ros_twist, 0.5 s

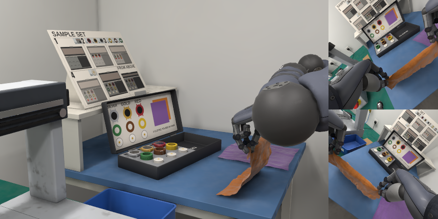R 533 -16 160, -1 7 -100, 92 39 2, 0, tips 15 41 125, 25 51 126, 3 46 125, -10 43 56, -22 42 51. L 483 182 152, 3 -7 -100, -99 -13 -2, 0, tips 16 -41 125, 25 -52 126, 2 -47 126, -10 -43 56, -22 -42 51. Base. Camera 27 961 432, 69 -70 -20, -71 -70 0

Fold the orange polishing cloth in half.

right_twist: {linear: {x: -0.045, y: -0.007, z: -0.044}, angular: {x: 0.01, y: -0.03, z: -0.06}}
right_gripper: {position: 0.000}
right_thumb: {thumb_x: 0.000, thumb_y: 0.000, thumb_z: 0.000}
right_index: {index_x: 0.000, index_y: 0.000, index_z: 0.000}
right_middle: {middle_x: 0.000, middle_y: 0.000, middle_z: 0.000}
right_ring: {ring_x: 0.000, ring_y: 0.000, ring_z: 0.000}
right_little: {little_x: 0.000, little_y: 0.000, little_z: 0.000}
left_twist: {linear: {x: -0.034, y: -0.009, z: -0.045}, angular: {x: 0.00, y: -0.05, z: -0.08}}
left_gripper: {position: 0.000}
left_thumb: {thumb_x: 0.000, thumb_y: 0.000, thumb_z: 0.000}
left_index: {index_x: 0.000, index_y: 0.000, index_z: 0.000}
left_middle: {middle_x: 0.000, middle_y: 0.000, middle_z: 0.000}
left_ring: {ring_x: 0.000, ring_y: 0.000, ring_z: 0.000}
left_little: {little_x: 0.000, little_y: 0.000, little_z: 0.000}
cmd_vel: {linear: {x: 0.000, y: 0.000}, angular: {z: 0.000}}
